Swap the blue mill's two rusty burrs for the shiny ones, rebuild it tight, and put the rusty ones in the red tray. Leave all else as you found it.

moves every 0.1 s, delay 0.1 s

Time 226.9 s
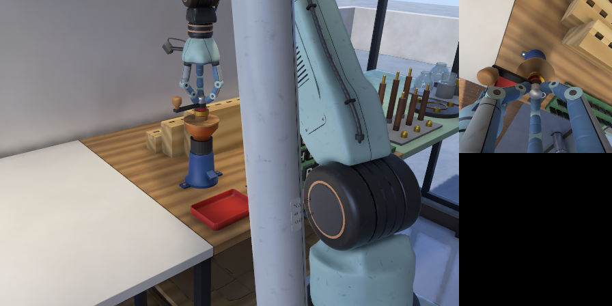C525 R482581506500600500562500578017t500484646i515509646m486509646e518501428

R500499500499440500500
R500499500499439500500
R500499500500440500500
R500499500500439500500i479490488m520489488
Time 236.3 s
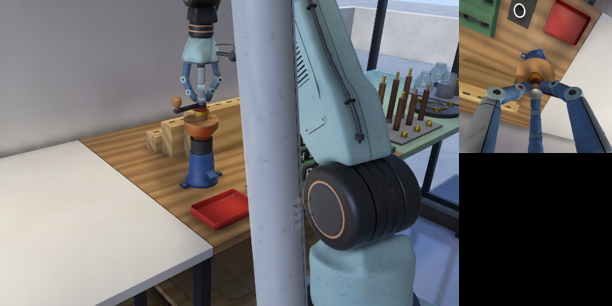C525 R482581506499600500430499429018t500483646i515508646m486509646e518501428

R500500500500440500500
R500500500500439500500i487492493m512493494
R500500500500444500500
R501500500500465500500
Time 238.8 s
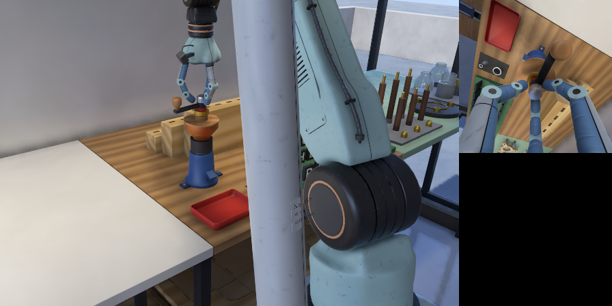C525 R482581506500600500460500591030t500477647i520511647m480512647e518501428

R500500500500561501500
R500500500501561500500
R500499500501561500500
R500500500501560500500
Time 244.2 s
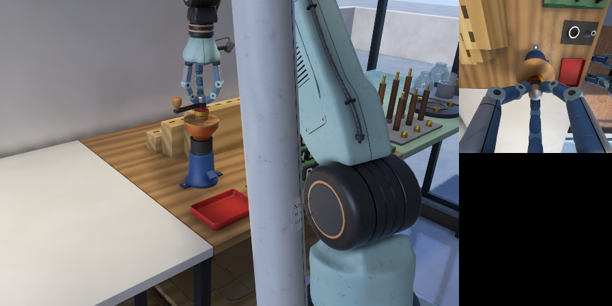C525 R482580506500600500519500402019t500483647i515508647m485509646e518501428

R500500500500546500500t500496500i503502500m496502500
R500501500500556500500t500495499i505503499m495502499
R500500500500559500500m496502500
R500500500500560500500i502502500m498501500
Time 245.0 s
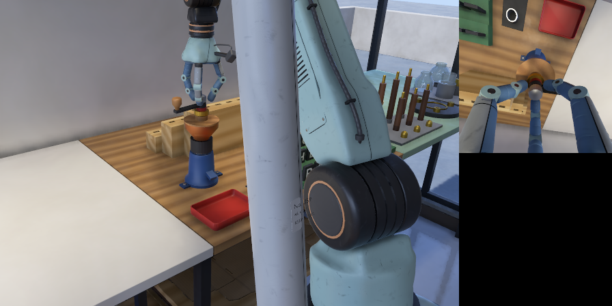C525 R482580506500600500402500481031t500477646i520512647m479511646e518501428

R500500500501560500500
R500500500500561500500
R500500500500561500500
R500500500501559500500
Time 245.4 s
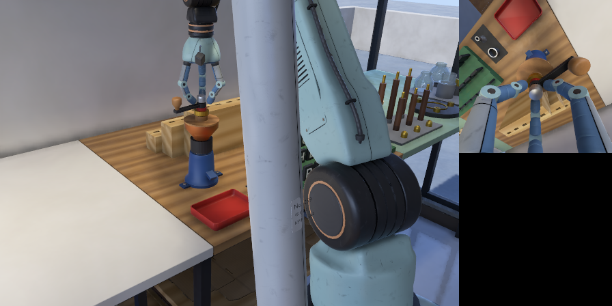C525 R482580506500600500425500566031t500477646i520512647m479511646e518501428

R500500500501559500500
R500500500500561501500
R500500500500560501500
R500500500500559500500
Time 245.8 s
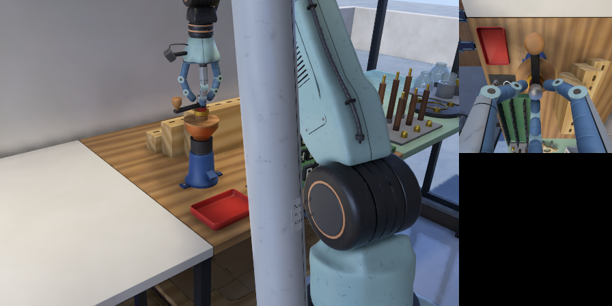C525 R482580506500600500504500600031t500477646i520512647m479511646e518501428

R500500500500560500500
R500500500501560500500
R500500500501561500500
R500500500500560500500
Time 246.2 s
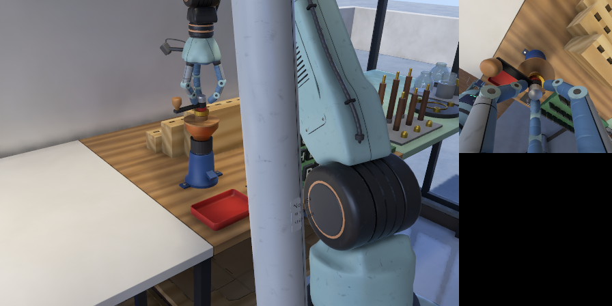C525 R482580506500600500581500559031t500477646i520512647m479511646e518501428

R500500500500560500500
R500500500500560500500
R500500500500559500500
R500500500500560500500
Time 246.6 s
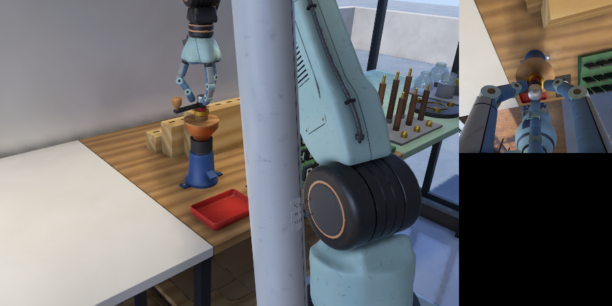C525 R482580506500600500597500474031t500477646i520512647m479511646e518501428

R500500500501556499500
R500500500501535499500
R500500500500514500500
hold
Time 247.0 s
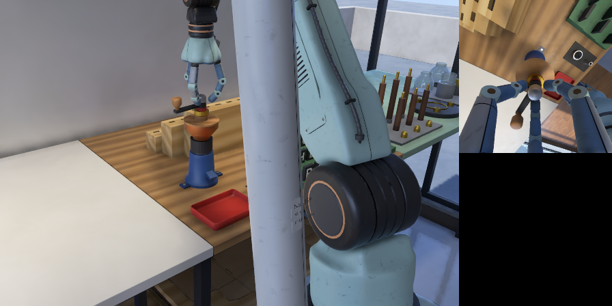C525 R482580506500600500561500421031t500477646i520512647m479511646e518501428

R500500500
hold
hold
R500500500500498500500t500504500i495497500m504498500
R500500500500497500500
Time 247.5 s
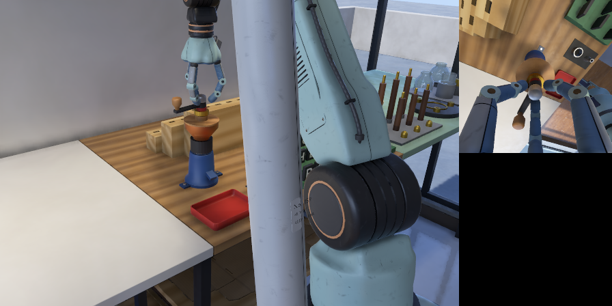C525 R482580506500600500561500421031t500477646i520512647m480511646e518501428

R500500500500497500500t500504500i495497500m504498500
R500500500500494500500t500504500i495497499m504498500
R500500500500476500500t500504500i495497499m504498500
R500500500500456500500t500501500i498498499m501500500
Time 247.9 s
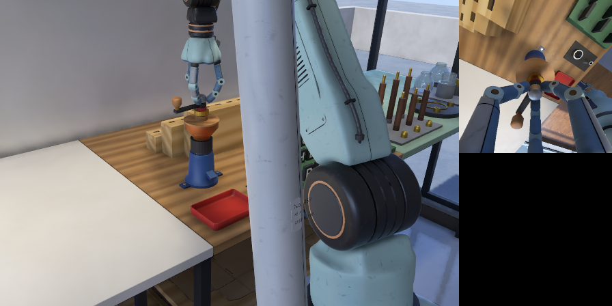C525 R482580506500600500569500428021t500481647i515509647m483509647e518501428

R500500500500446500500t500504498i493495497m507497497
R500500500499441500500t500508495i488492493m512494493
R500500500499440500500t500511495i486491492m514493492
R500500500500440500500
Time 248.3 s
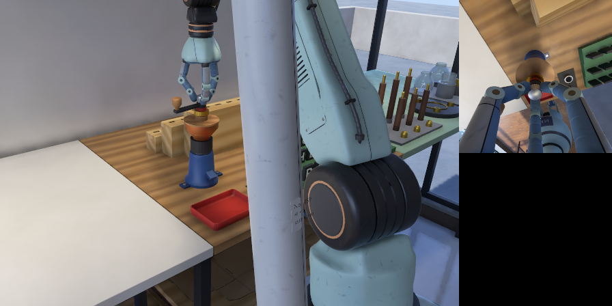C525 R482581506500600500600500500018t500482646i514509647m485508646e518501428

R500500499500440500500
R500500499499439500500
R500500500499438500500
R500500500499439500500
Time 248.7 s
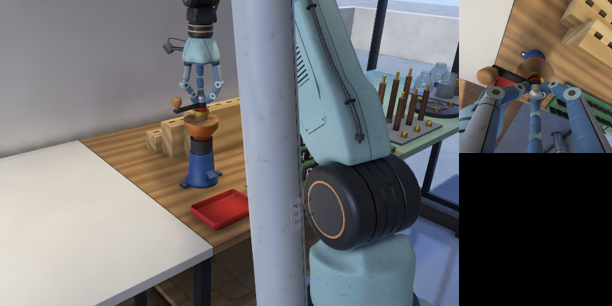C525 R482581506500600500562500578018t500483646i514508647m485508646e518501428

R500500499500439500500
R500500500500441500500
R501500500499441500500
R501500500499440500500
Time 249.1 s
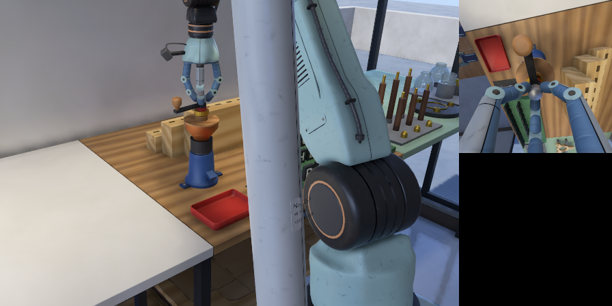C525 R482580506500600500477500597018t500483646i514509647m485508646e518501428

R500500500500440500500
R500500500500439500500
R501500500500440500500
R501500500500439500500
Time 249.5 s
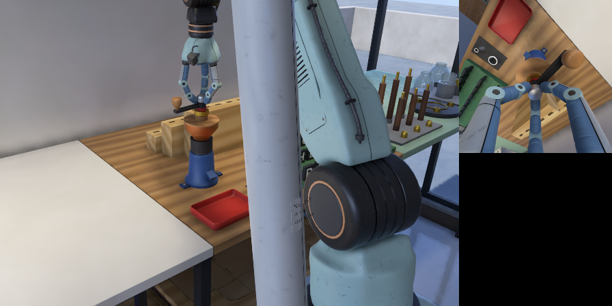C525 R482580506500600500410500543018t500483646i514509647m485508646e518501428

R500500500500440499500
R500500500500440499500
R500500500499439500500
R500500500499440500500
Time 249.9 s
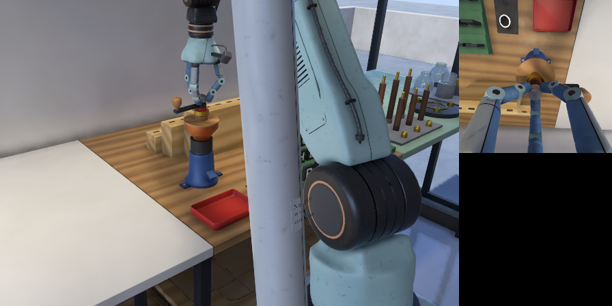C525 R482580505500600500410500456018t500483646i514509647m485509646e518501428

R500500500500440500500
R500500500500440500500
R500500500500439500500
R500500500500443500500
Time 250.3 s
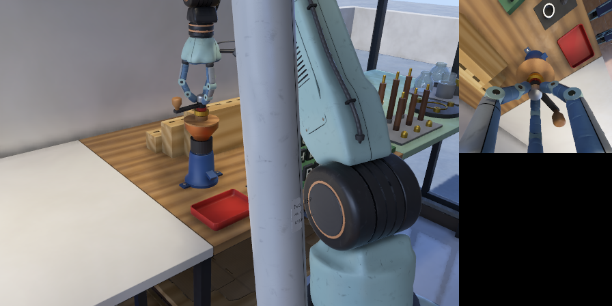C525 R482580506500600500478500402018t500483646i514509647m485508646e518501428

R500500500500464500500
R500500500500487500500
Rt500508496i489492494m510495495
Rt500506497i491493495m508496496
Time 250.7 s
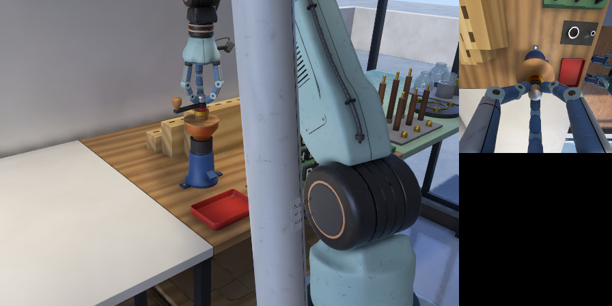C525 R482580506500600500521500402018t500483646i514509647m485508646e518501428

hold
hold
R500500500500501500500t500504499i495497498m504498499
R500500500500506500500t500501500i499500500m501500500
R500500500500525500500t500498500i502501500m498501500
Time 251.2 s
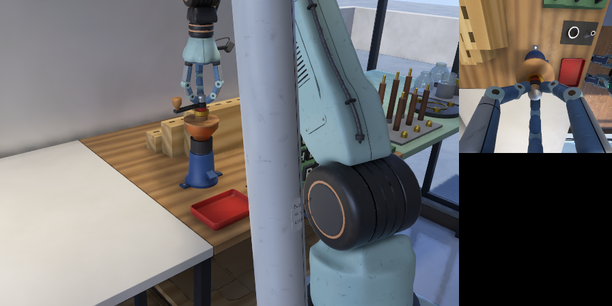C525 R482580505500600500518500402020t500481647i515509647m484509646e518501428

R500501500500546500500t500496500i503502500m497502500
R500500500500557500500i503502499m496501499
R500500500500560500500
R500500500501560500500i503502500m499501500
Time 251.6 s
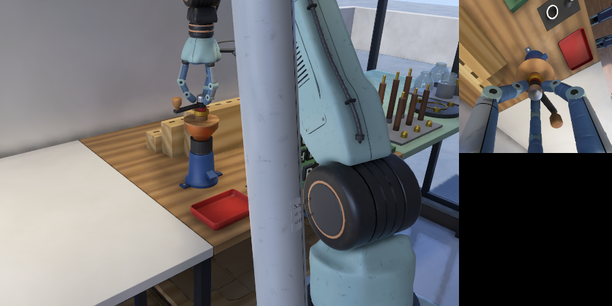C525 R482580505500600500444500417027t500478647i518510646m481510646e518501428

R500500500501561500500t500499500m499501501
R500499500500561500500
R500500501500560500500
R500500501500561500500
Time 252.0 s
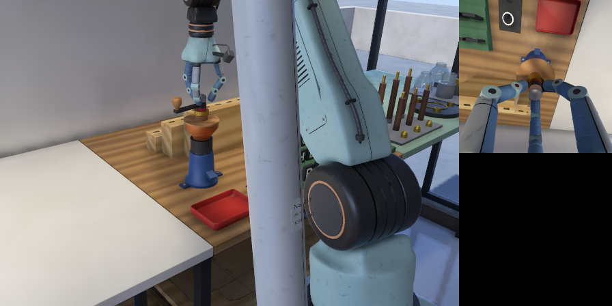C525 R482580506500600500400500492030t500477647i520512647m480512647e518501428

R499500500500560500500
R500500500500560500500
R500500500501561500500
R500499500501561500500
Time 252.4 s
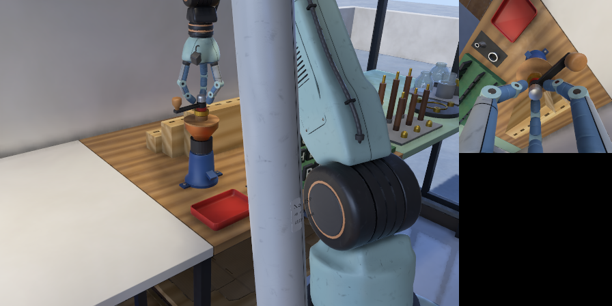C525 R482580506500600500432500573030t500477647i520512647m480512647e518501428

R500499499500561500500
R500500500500560500500
R500500500501560500500
R500500500501560500500
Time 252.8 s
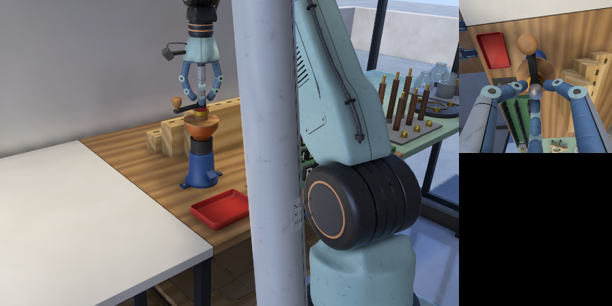C525 R482580506501600500515500599030t500477647i520512647m480512647e518501428

R500499500500560500500
R500500500500561500500
R500500500501560500500
R500500500501560500500
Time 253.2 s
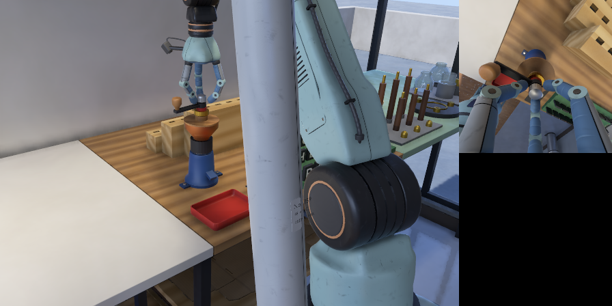C525 R482580506500600500586500551030t500477647i520512647m480512647e518501428

R500499500501561500500
R500500500501560500500
R500500500501561500500
R500500500500561500500
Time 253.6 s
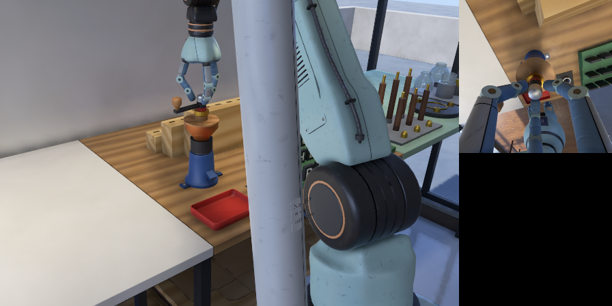C525 R482580506500600500593500464030t500477647i520512647m480512647e518501428

R500499500500556500500
R500500500500535500500
R500500500500513500500
hold
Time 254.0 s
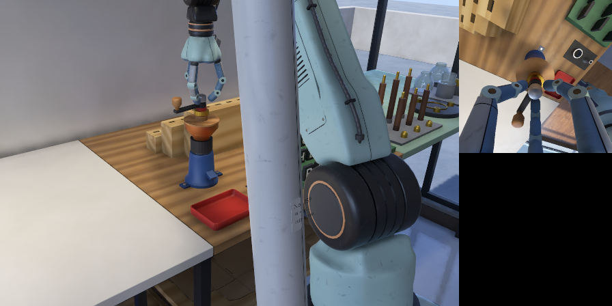C525 R482580506500600499561500421030t500477647i520512647m480512647e518501428

hold
R500500500501500500500
hold
R500500500500500500500
R500500500
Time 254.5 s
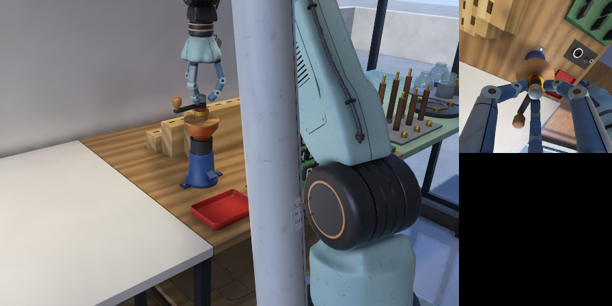C525 R482580506500600500561500421030t500477647i520512647m480512647e518501428

Rt500505500i496497500m504498500
R500500500500499500500
R500500500500498500500t500505500i495497500m505497500
R500500500500497500500t500505500i495498500m505497500
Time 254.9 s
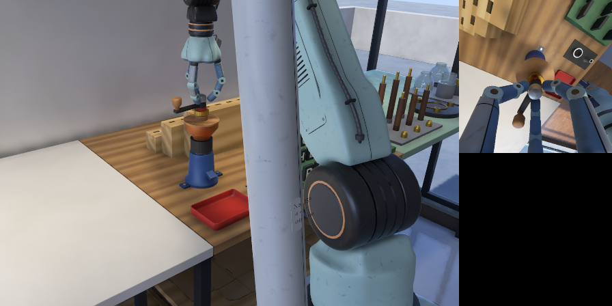C525 R482580506500600500562500421023t500481647i517509647m483510647e518501428

R500500500500494500500t500500499i495498500m505497500
R500500500500477500500t500503499i496498498m504498498
R500500500499458500500t500508496i491494494m509495494
R500500500499448500500t500512495i487491492m514493492
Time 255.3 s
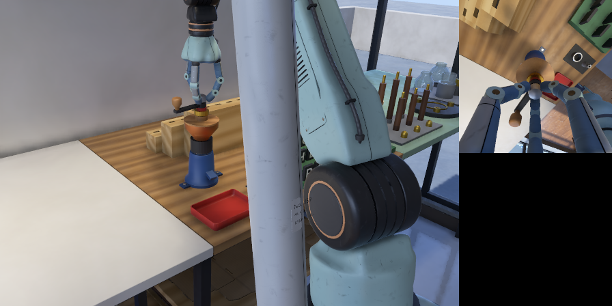C525 R482580506500600500579500439020t500482647i515509647m484508647e518501428

R500500500500444500500i487491492
R500499500500443500500m514494493
R500499500499442500500
R500499500499443500500
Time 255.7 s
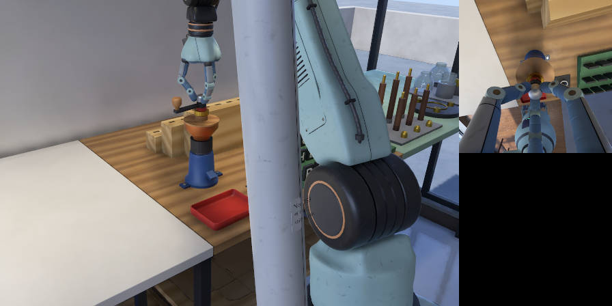C525 R482580506500600500598500519018t500483646i514508646m485508646e518501428

R500499500500444500500
R500499500500442500500
R500499500500442500500
R500499500499443500500
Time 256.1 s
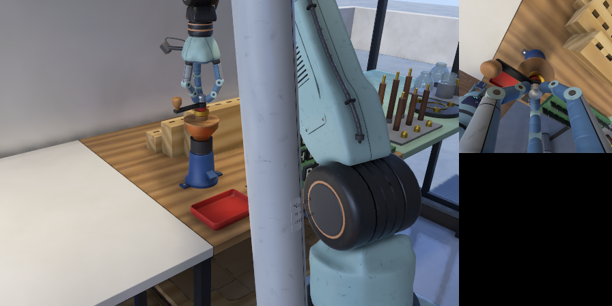C525 R482580506501600500551500586018t500483646i514508646m485508646e518501428

R501499500499442500500
R501500500499442500500
R500500500500443500500
R500500500500442500500
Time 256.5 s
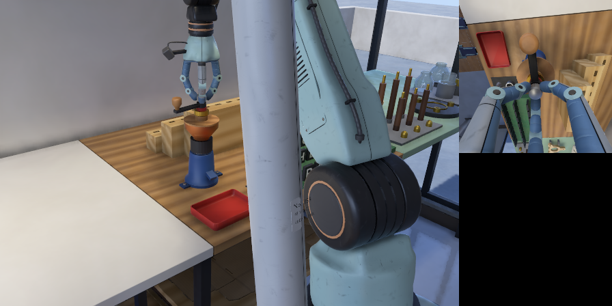C525 R482580506500600500469500595018t500483646i515508646m486509646e518501428

R500500500500442500500
R500500500499442500500
R500500500499442500500
R500500500500442500500m512492493
